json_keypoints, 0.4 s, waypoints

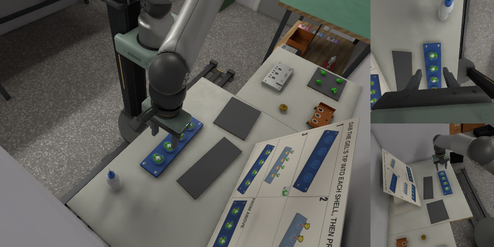R 405 -396 108, 0 -1 -100, -100 -2 0, 54. Base. Camera 601 -662 636, -28 52 -81, 80 59 10
{"arm": {"points": [404.9, -395.4, 227.7, 442.3, -395.1, 107.8, 368.0, -397.0, 107.6]}, "base": [0.0, 0.0, 0.000]}

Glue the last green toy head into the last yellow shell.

{"arm": {"points": [405.1, -371.3, 267.2, 470.0, -369.8, 147.2, 340.0, -372.9, 147.3]}, "base": [0.0, 0.4, 0.000]}
